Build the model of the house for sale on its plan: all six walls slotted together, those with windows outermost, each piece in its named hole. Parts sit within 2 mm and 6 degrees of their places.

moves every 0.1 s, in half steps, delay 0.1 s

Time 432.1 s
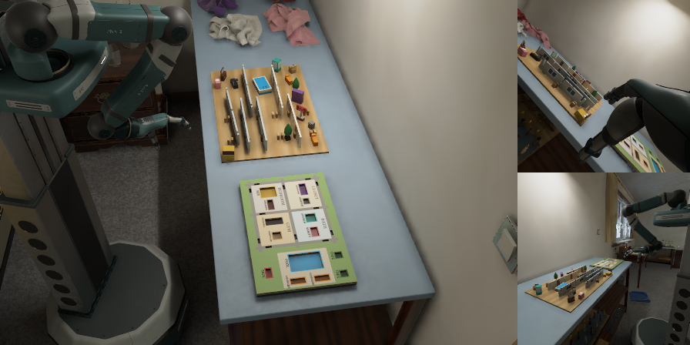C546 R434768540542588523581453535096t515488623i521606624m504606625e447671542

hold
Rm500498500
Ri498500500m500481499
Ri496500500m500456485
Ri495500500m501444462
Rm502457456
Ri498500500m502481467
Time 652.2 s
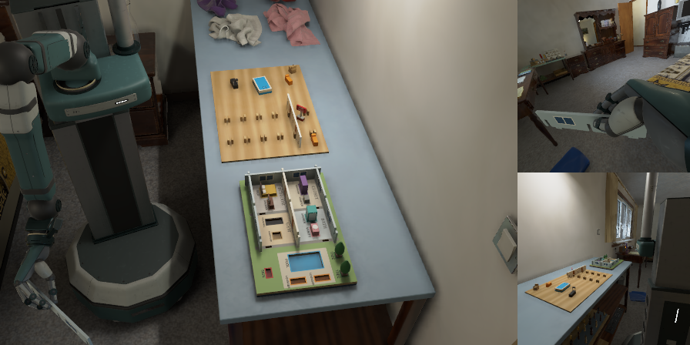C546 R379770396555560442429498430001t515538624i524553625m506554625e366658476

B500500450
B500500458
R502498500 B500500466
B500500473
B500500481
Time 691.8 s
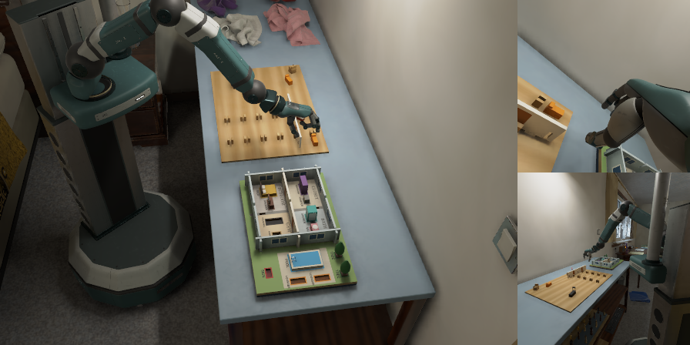C546 R543778560533594490594467500036t515512624i515582626m506543574e440672567

R504500592476468501500
R504500592476468501500
R504500592476468499500
R504500592476468499500
R505500594477468496500
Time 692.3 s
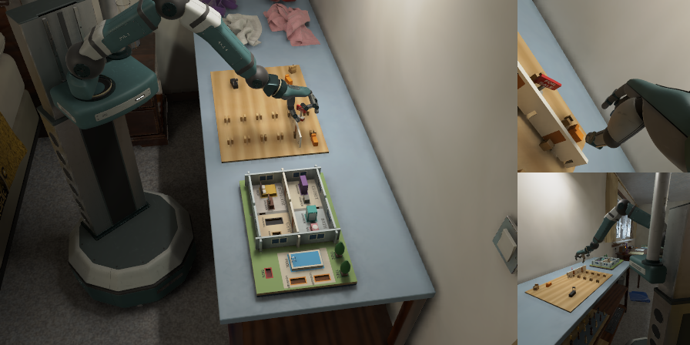C546 R545778582537591480590471534036t515512624i515582626m506543574e441672577

R503500596477468496500
R501502599477468496500
R501502600475468497500
R501502602477468495500
R504500604477468493500
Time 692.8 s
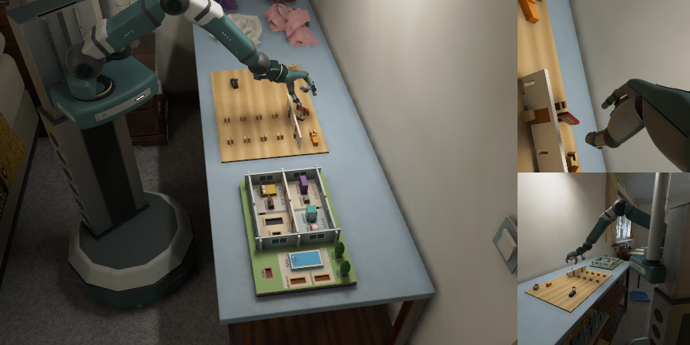C546 R546778606546585473575480563036t515512624i515582626m506543574e441675587

R502502608477466493500
R503502612477466495500
R503502618479468492500
R503502620481468492500
R501504619483470492500
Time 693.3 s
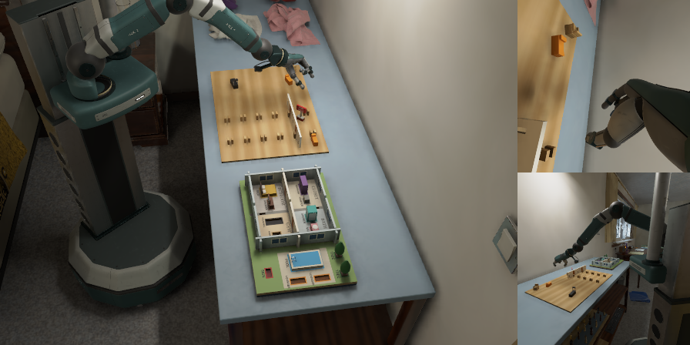C546 R548778634559576472552491585036t515512624i515582626m506543574e441681599

R503502618485472492500
R501502595489478495500
R500502550
hold
R498498500
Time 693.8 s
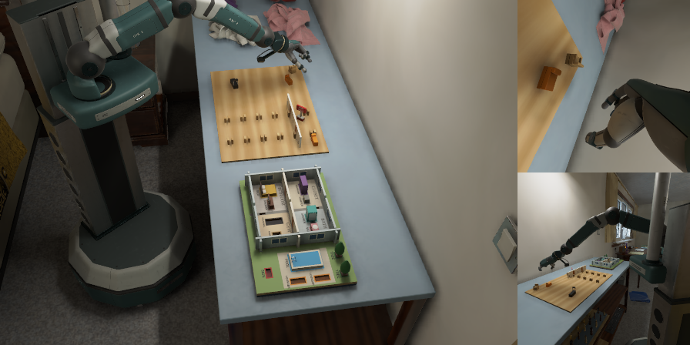C546 R550779658568570476534500594036t515512624i515582626m506543574e441690609

hold
R498500500500500498500
B500500499
R500500500500500500500 B500500493
R500498500 B500500481
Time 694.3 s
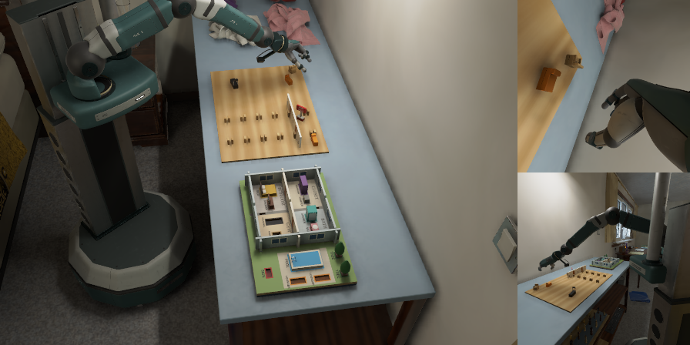C546 R549778658568569476534499594036t515512624i515582626m506543574e441690609

R502500498 B500500465
R502500496 B500500451
R500500496 B500500440
R500498498 B500500432
R500498498 B500500425
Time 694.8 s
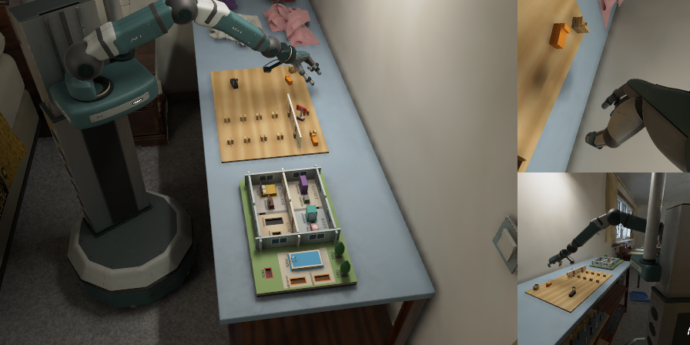C546 R557779632564569467546500589036t515512624i515582626m506543574e444690598

B500500422
R500500498 B500500420
B500500422
B500500426
B500500434
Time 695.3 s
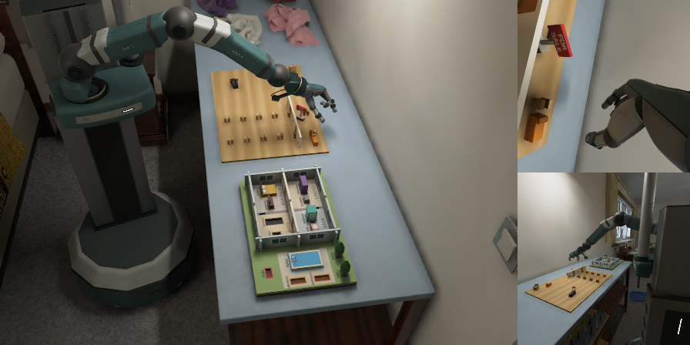C546 R563778576553569451568500573036t515512624i515582626m506543574e445690575

B500500444
R498500502 B500500456
B500500469
R500498502 B500500484
R500498504 B503500495
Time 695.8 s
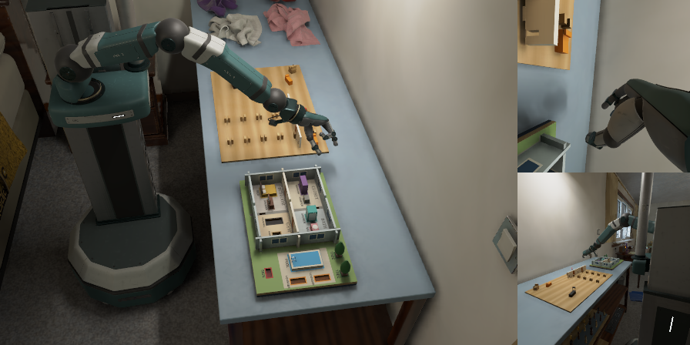C546 R558779539543569442581500559036t515512624i515582626m506543574e441690559

B510500501
B520500501
B530500501
B539500500
B548500500
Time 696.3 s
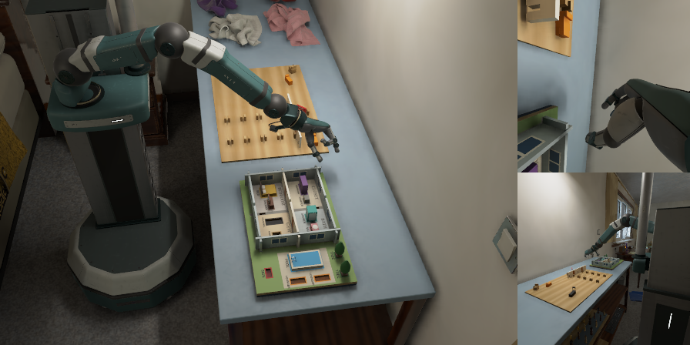C546 R559778531542569442581500559036t515512624i515582626m506543574e442690552

B556500500
B562500501
B567500501
B570500501
B573500500
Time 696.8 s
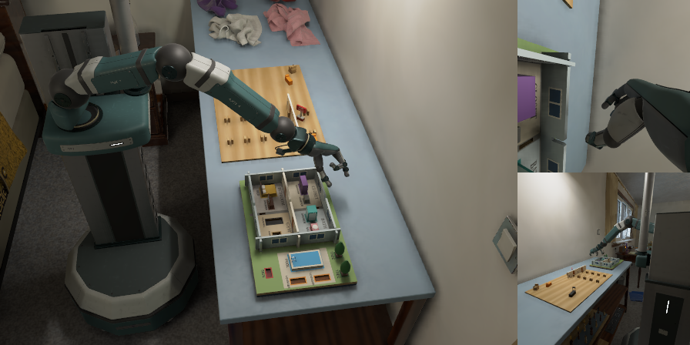C546 R564778503543569442581500559036t515512624i515582626m506543574e447690524

B574500500
B572500500
B570500501
B566500500
B562500500
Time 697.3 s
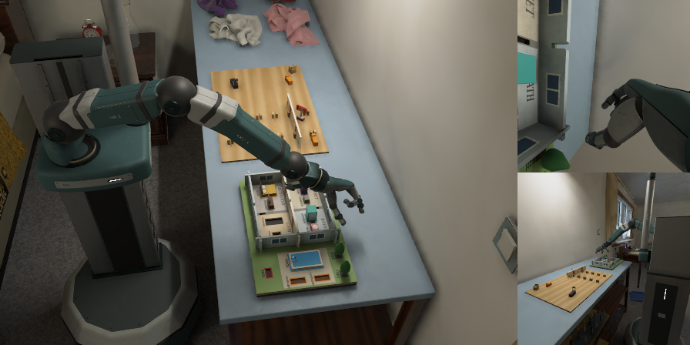C546 R570778470543569442581500559036t515512624i515582626m506543574e453690487

B555500500
B547500501
B538500500
B529500500
B518500500
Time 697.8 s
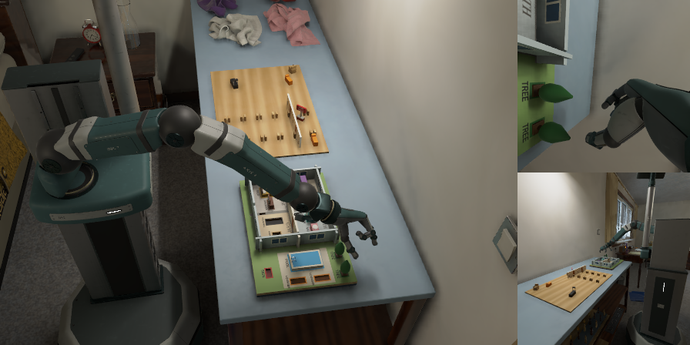C546 R575778440543570442581500559036t515512624i515582626m506543574e458690461

B508500501
B502500504
B500500510
B500500519
R500500498 B500500528
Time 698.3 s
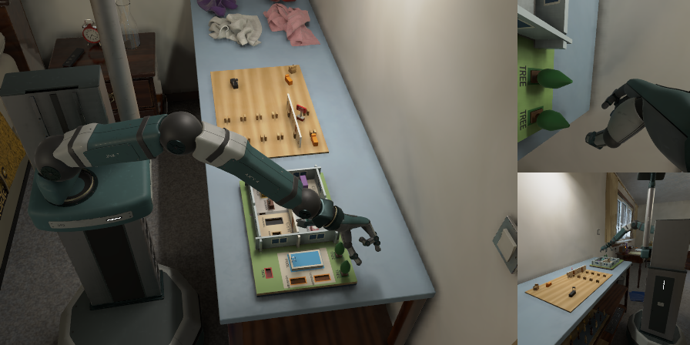C546 R576778438543569443580500560036t515512624i515582626m506543574e459690457

R500500502 B500500536
B500500544
R500500502 B500500551
B500500559
R498498502 B500500565
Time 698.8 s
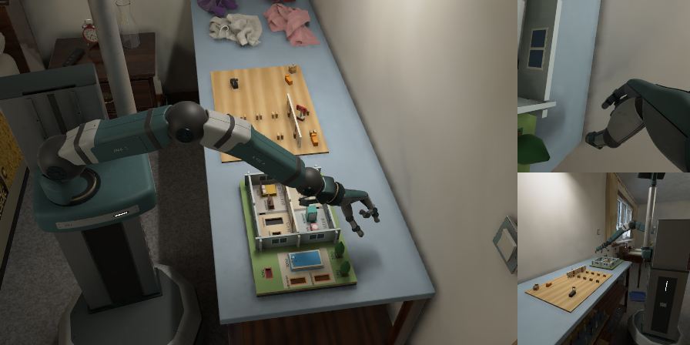C546 R580778465551569449571500570036t515512624i515582626m506543574e462690468

R498498502 B500500570
B500500574
B500500579
B500500584
R500500502 B500500586
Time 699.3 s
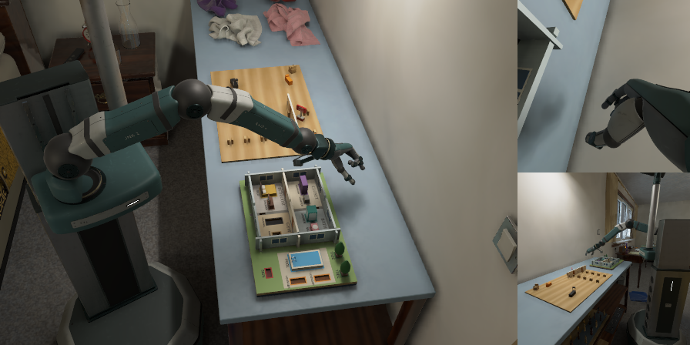C546 R578778517562570463551499586036t515512624i515582626m506543574e462690490

B500500587
B500500588
B500500588
B500500588
B500500586
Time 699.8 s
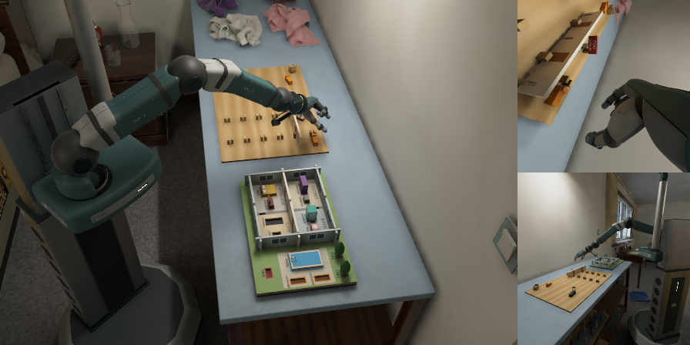C546 R557778577570570484523500597036t515512624i515582626m506543574e455690516

B500500583
B500500580
B500500577
B500500572
B500500566
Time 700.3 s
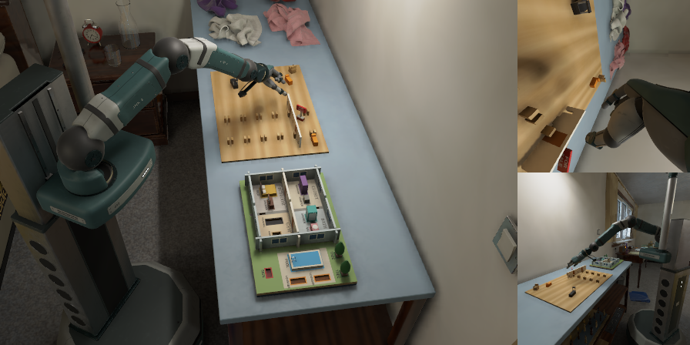C546 R526778621572570503496500600036t515512624i515582626m506543574e442690537

R500498498 B500500559
B500500552
R500500498 B500500546
B500500538
R502500498 B500500530
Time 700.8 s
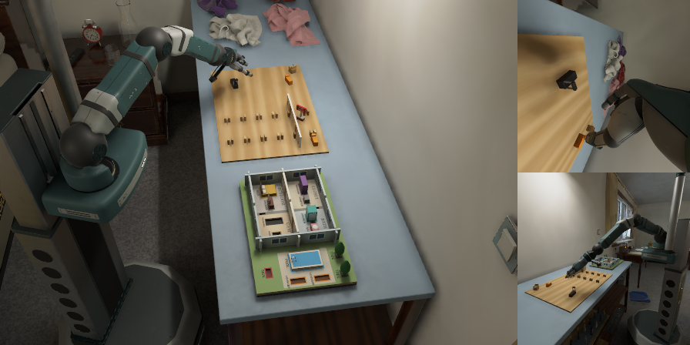C546 R489778651569569520473500596036t515512624i515582626m506543574e429690549

B500500521
B500500513
R502500500
hold
hold
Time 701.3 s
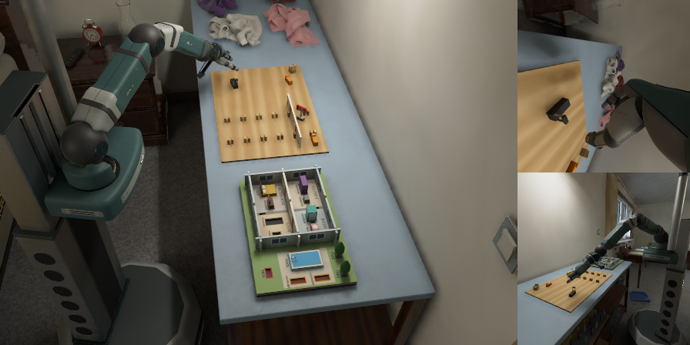C546 R478778658568569524467500594036t515512624i515582626m506543574e424690552

hold
R498528498
R498556498498500502500
R498576498
R498572500
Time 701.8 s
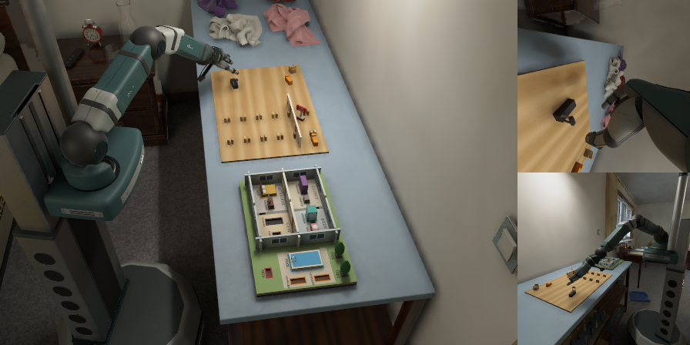C546 R478784658567570524467500594036t515512624i515582626m506543574e425694554

R498562498
R500548500
R500532500
R500522500
R500512500
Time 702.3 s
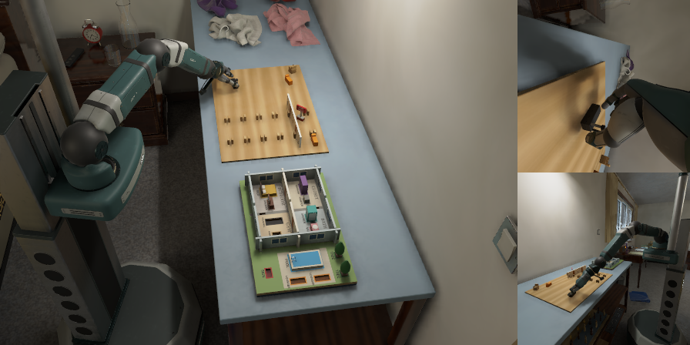C546 R478798658567570523467500594036t515512624i515582626m506543574e426704556

hold
R498500500
hold
hold
hold
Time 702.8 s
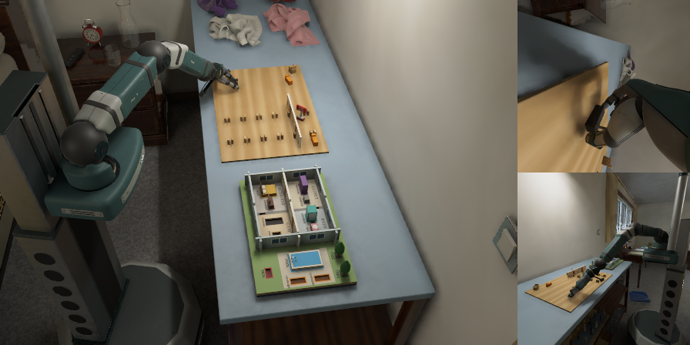C546 R478800658567570523467500594036t515512624i515582626m506543574e426706556

R502500498t500506500i500495500
hold
Ri500495500
Rt500504500i500495500
Rt499500500i500499500
Rm500500499
R500498500499504506500
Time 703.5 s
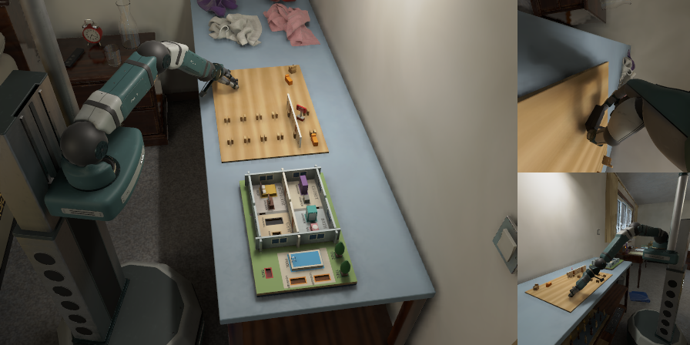C546 R478800658567570523467500594029t515516624i515577626m506543574e426706556

R502498502496512519500t501502500i500498500
R504496502493518527500m500500499
R504496504491520529500
R502498504493522529500
R502498504495524529500
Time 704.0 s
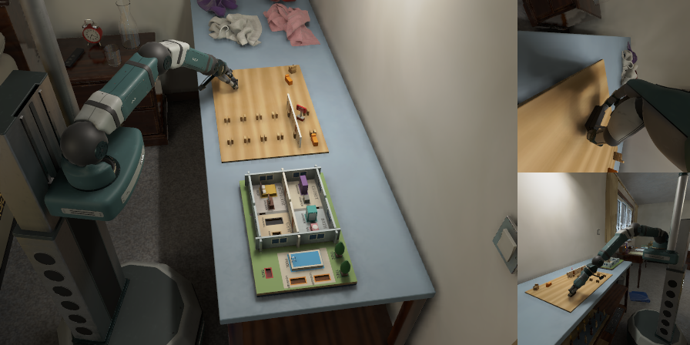C546 R478800658557581514477500597029t515516625i515577626m506544573e427707556

R504498502495526529500t500501500
R504498502497526528500
R504498502499526526500
R504498502501526524500
R504498502500522520500
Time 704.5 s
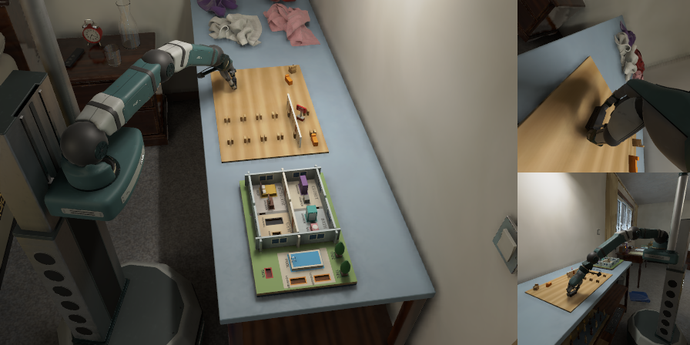C546 R478800658536593501499500600029t515516625i515577626m506543573e428714556

hold
R500500500
hold
hold
hold
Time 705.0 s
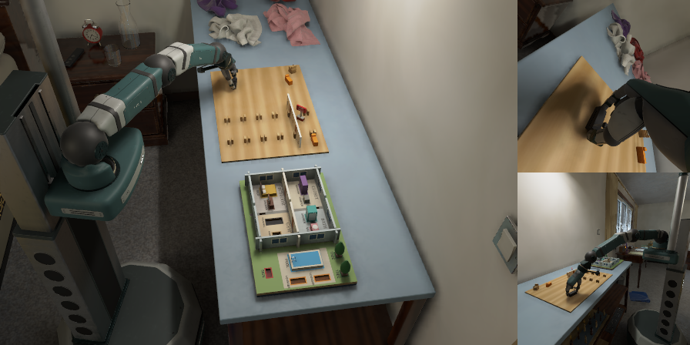C546 R478800658528596498509500600029t515516625i515577626m506543573e429717556

hold
R500500502
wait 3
Rt500506499i500495499m500500499
R500496498t501510499i501491499m500500497
R498474498t501512498i501489498
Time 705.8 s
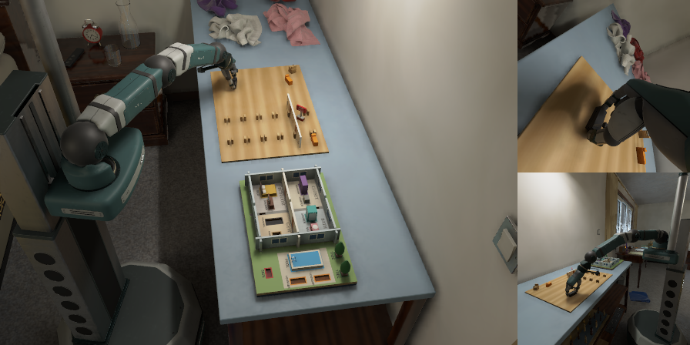C546 R478800659528596498509500600028t515517624i515576626m506544572e429718556

R498446496i501489498m500500497
R496418480m500500497
R493410458500502500500m500500497
R488418431m500500497
R484440407500504500500
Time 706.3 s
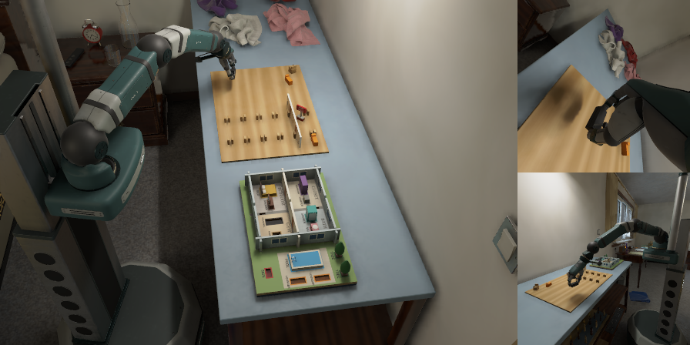C546 R477784653528596498510499600027t516518624i515576625m506544567e428699554

R480464392m500500497
R479484384500504498500
R479496382498504498500
R479500382498504500500m500501498
R479500386498506500500
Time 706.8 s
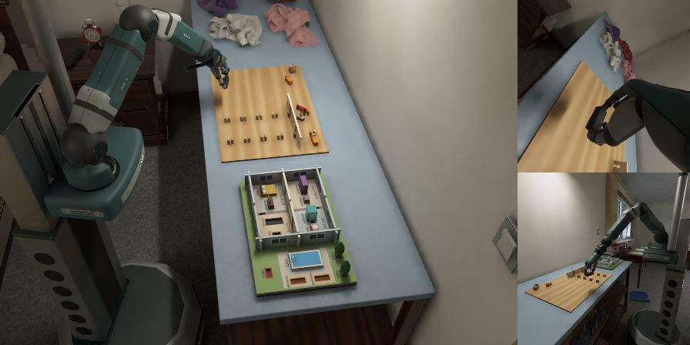C546 R471777625530595498513498599027t516518624i515576625m506544564e424670541

R482500393
R490502431498504500500
R499502472
R502502496498500500500
hold
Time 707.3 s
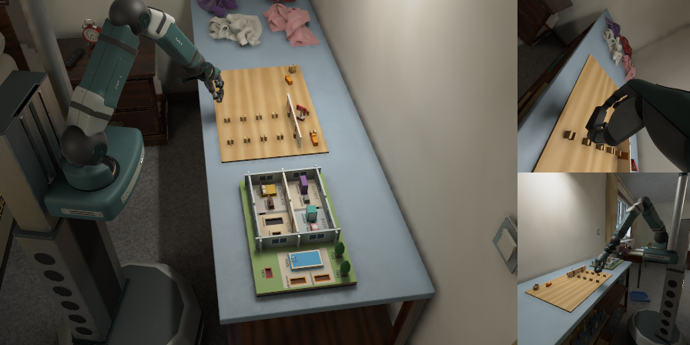C546 R468777608530595496516499599028t516518624i515575625m506545562e422659531

hold
hold
B500500496
B500500489
B500500480
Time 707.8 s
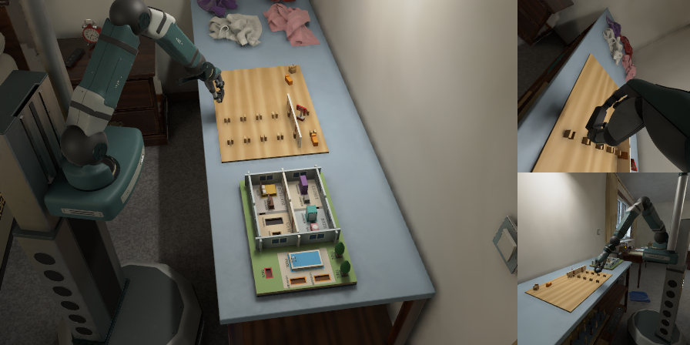C546 R469777607530595496516499599028t516518624i515575625m506545562e422659531

R502500500t499511498 B500500471
B500500463
R502500498 B500500455
B500500448
B500500441
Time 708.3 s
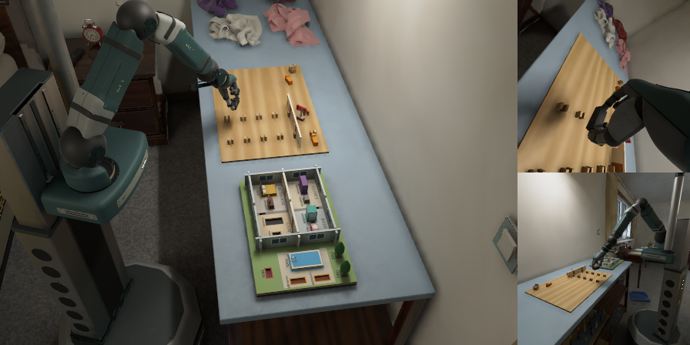C546 R484777595529595492528499596028t514518624i515576625m506545562e428659526

B500500435
Rt501511499 B500500429
B500500425
R502500498 B500500420
B500500418
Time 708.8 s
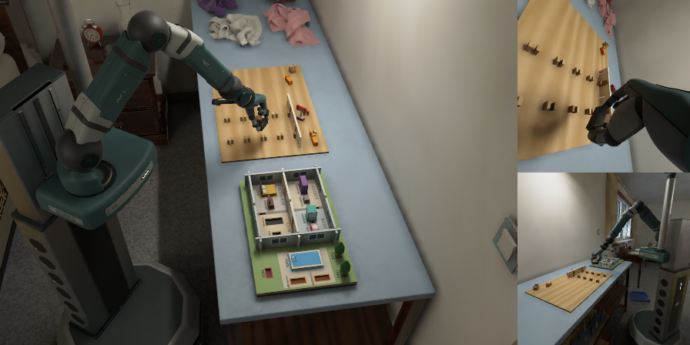C546 R508777565526595485551499586028t514517624i515575625m506545562e437659513

B500500414
B500500413
B500500411
B500500412
B500500412
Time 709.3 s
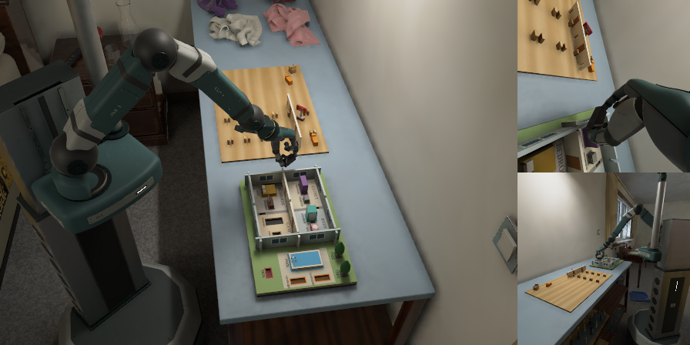C546 R528777521521595478574499567028t514517624i515575625m506545562e444659493

Rt502512498 B500500413
B500500416
B500500419
B500500424
B500500429
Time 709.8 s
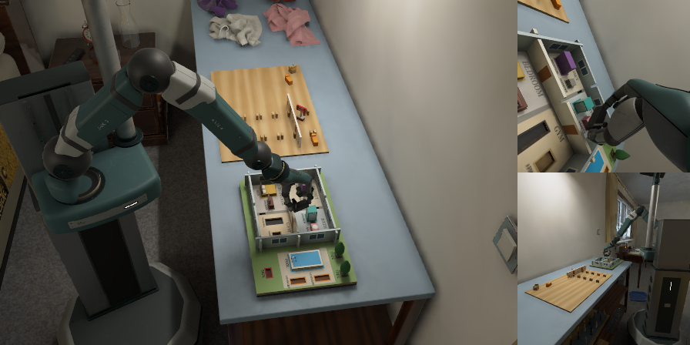C546 R533777475513595473591499542027t515518624i515576625m506545562e444659473

B500500435
B500500440
B500500447
R500500502 B500500454
B500500463
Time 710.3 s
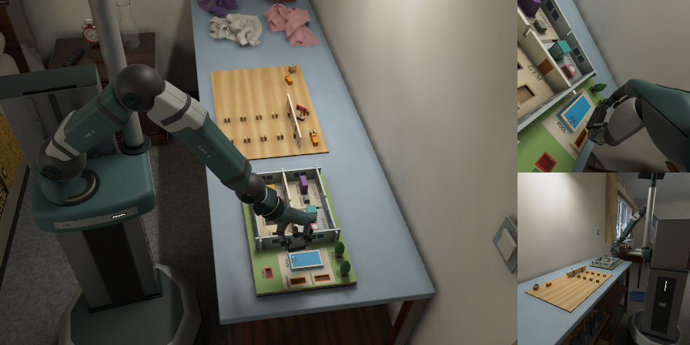C546 R528777441507595471598499521027t515518624i515576625m506545562e441659458

B500500470
B500500478
B500500487
R500498502 B498500495
B491500500
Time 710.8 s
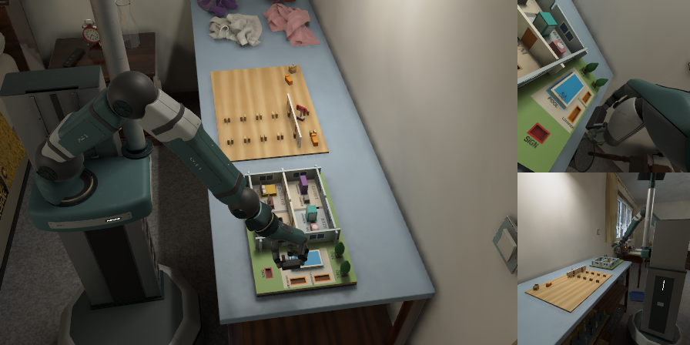C546 R524777429505595470599499513027t515518624i515576625m506545562e438659452

B478500501
B463500501
B450500501
B442500501
R498500500 B436500501
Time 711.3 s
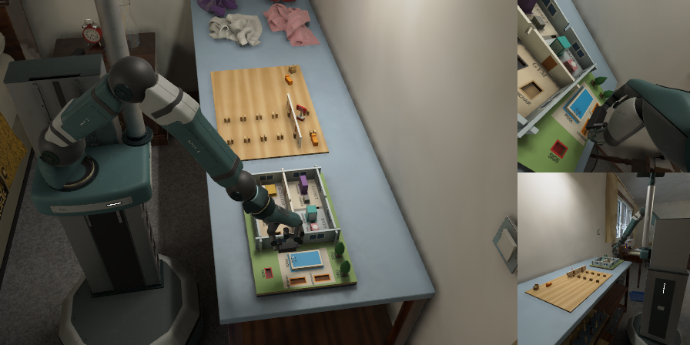C546 R522777446505595470599499513027t515518624i515576625m506545562e436659465

B435500501
B437500501
B443500501
B452500501
B465500501
